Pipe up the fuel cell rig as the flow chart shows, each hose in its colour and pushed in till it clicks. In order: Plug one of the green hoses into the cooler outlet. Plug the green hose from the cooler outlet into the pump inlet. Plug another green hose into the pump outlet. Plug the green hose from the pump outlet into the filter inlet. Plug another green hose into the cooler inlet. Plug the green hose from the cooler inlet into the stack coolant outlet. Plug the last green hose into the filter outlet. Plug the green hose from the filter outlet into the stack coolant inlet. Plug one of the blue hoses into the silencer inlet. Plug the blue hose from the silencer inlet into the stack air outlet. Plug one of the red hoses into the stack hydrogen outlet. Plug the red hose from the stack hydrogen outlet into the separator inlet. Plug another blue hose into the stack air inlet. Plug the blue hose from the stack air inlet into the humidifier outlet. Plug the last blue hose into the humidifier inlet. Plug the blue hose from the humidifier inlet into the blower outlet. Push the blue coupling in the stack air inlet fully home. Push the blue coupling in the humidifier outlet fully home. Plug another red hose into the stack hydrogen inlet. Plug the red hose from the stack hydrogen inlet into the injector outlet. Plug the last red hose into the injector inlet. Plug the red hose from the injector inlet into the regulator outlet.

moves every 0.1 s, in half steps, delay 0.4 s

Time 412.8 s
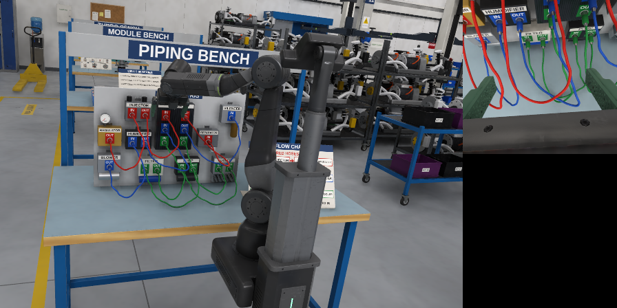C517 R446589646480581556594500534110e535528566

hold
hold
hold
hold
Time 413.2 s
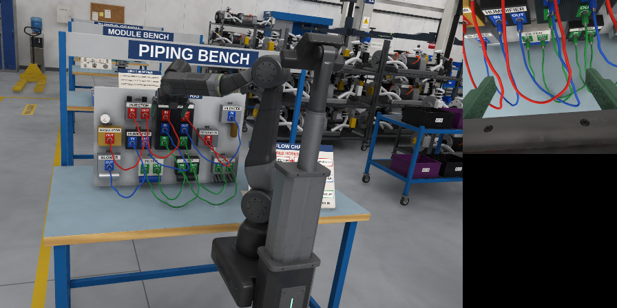C517 R446589646480581556594500534110e535528566

hold
hold
hold
hold
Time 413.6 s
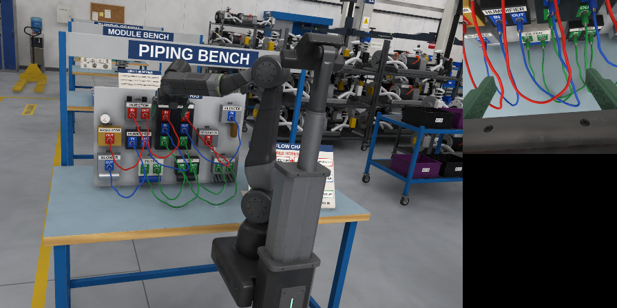C517 R446589646480581556594500534110e535528566

done
